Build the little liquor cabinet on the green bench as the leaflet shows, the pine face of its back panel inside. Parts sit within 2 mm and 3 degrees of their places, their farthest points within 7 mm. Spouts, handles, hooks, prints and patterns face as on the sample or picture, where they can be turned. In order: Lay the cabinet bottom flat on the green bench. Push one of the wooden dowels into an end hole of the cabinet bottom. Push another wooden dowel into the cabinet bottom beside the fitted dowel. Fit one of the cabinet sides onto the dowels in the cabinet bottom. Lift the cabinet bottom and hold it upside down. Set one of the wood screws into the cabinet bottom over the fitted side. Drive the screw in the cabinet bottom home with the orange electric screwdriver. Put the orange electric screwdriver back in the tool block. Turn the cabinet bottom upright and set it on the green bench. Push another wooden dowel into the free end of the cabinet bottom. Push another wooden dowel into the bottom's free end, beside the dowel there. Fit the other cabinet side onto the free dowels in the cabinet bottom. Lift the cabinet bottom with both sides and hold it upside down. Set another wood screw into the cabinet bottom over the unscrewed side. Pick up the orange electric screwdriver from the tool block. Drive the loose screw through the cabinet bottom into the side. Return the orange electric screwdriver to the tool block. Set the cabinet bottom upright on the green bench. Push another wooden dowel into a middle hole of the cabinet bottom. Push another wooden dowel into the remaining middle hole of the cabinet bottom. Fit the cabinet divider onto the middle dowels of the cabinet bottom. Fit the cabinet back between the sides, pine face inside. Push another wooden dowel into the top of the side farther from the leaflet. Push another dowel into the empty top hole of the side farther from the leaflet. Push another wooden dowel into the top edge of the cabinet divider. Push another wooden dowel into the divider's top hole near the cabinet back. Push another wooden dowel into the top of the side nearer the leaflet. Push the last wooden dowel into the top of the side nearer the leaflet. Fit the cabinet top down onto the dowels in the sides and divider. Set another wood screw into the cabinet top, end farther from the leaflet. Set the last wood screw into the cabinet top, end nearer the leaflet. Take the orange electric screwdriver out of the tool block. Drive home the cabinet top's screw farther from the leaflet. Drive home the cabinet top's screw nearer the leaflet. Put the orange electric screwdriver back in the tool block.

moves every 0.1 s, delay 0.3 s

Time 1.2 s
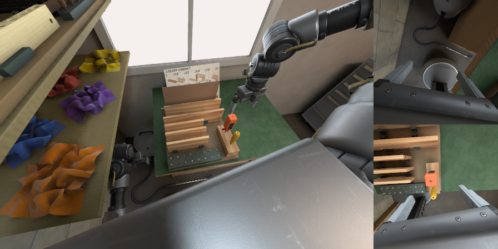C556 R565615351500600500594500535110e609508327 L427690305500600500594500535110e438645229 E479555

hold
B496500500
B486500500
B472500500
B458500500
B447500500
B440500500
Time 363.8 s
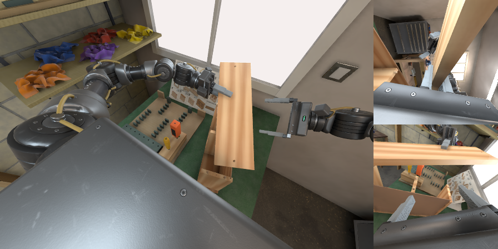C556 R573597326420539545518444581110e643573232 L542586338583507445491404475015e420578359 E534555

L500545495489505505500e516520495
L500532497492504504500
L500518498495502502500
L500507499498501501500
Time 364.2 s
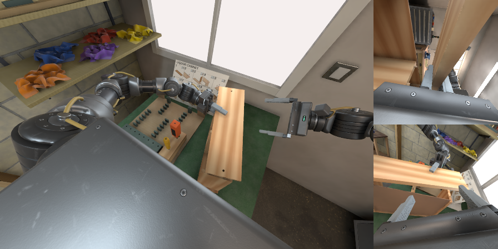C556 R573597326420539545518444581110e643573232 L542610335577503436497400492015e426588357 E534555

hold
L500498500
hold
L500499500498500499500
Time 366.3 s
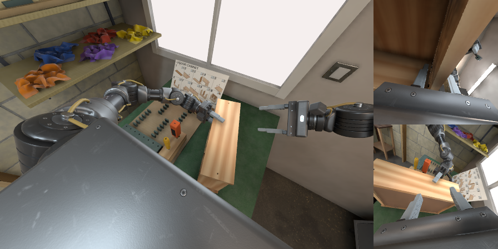C556 R565595319425553539506447585061e643565235 L542623334574499432499400501036e432595355 E534555

R466506467491493484500
R465506467491493484500 L499500501
R465508466491492484500 L492500507
R466510466491492485500e462470543 L483500515
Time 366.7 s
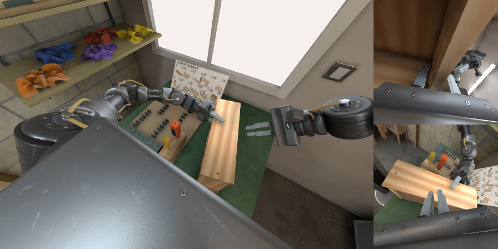C556 R551596306437574526487457590004e639554246 L542623334574499432499400501036e432595355 E534555

R468516468490492485500 L473500524
R472522472489492485500e453477541 L469500528
R480531478489492486500e454486536 L473500525
R489536485490493487500e460499530 L482500517500501501464
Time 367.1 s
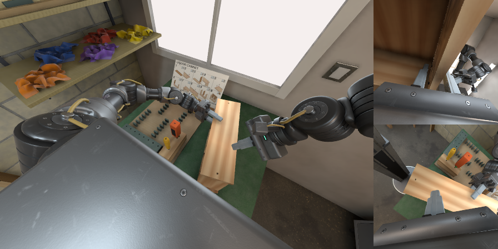C556 R537599292454588510470473592000e626542263 L539623337574499432499400501036e430594355 E534555

R497536491493494491500e471511521 L493498509503501503500
R500530496496496495500e482509512 L501495503506500505500
R501521498498498498500e491502505 L506490501511500507500
R501514499e495499502 L506489501514501509500
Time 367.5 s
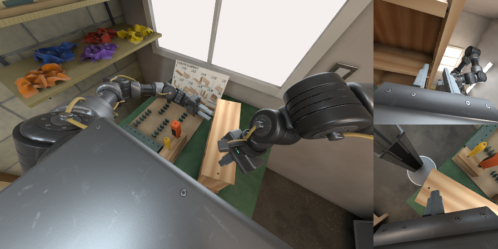C556 R529611283472596493457494590000e609537278 L529623346574499432500400501032e426589356 E534555

R500511500 L506486502516501511500
R500513500 L506488503516501512500
R500516500 L508488505516501512500e509465511
R499518501 L509489506516502511500
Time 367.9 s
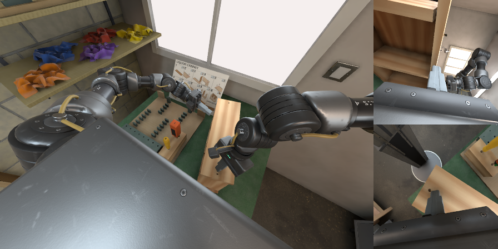C556 R528620282477597488453500588000e603538281 L529619348573515433509401487000e424580359 E534555

R499518501 L510489507516502512500
R501500502500500500510 L498504501496499497500
R501500502500500500505
hold
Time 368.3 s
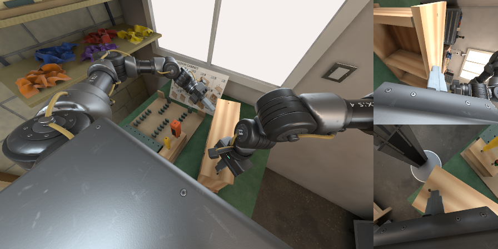C556 R529621283477597488453500588000e603539282 L532614350567542438524409465000e428567365 E534555

R497501501
R500501498500500501500
R501500498
hold
